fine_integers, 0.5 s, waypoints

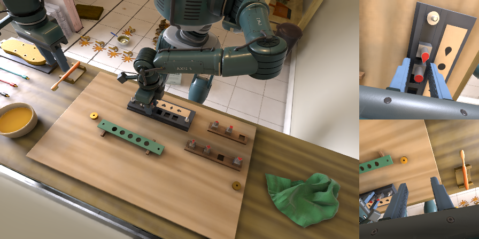R 543 -150 1085, 0 0 -100, 0 -100 0, 40. L 430 72 901, 0 1 -100, -99 -11 0, 32. Base. Camera 774 316 1486, -50 -19 -84, -46 88 8
54311,-15045,108484,-31402,-16,-12,4031,43001,7243,90067,-23333,20909,138,3194,0,0,0

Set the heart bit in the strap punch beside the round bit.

54311,-15043,108488,-31413,6,-5,4031,43448,11029,96737,-25830,17726,136,3194,-13,1,0
